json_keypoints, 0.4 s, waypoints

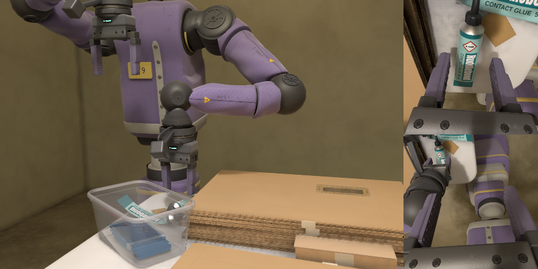R 324 52 283, 0 0 -100, 0 -100 0, 68. L 269 147 50, 0 0 -100, -7 -100 0, 42. Camera 957 448 284, -93 -34 -17, -34 94 -2
{"right": {"points": [324.0, 51.9, 403.2, 323.8, 95.7, 283.1, 323.8, 7.7, 283.2]}, "left": {"points": [268.9, 147.0, 170.4, 266.9, 115.6, 50.5, 271.2, 177.5, 50.3]}}

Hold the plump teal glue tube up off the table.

{"right": {"points": [323.9, 51.8, 403.1, 323.8, 95.7, 283.1, 323.7, 7.7, 283.2]}, "left": {"points": [269.9, 149.0, 138.3, 267.5, 117.5, 18.4, 272.4, 179.4, 18.1]}}
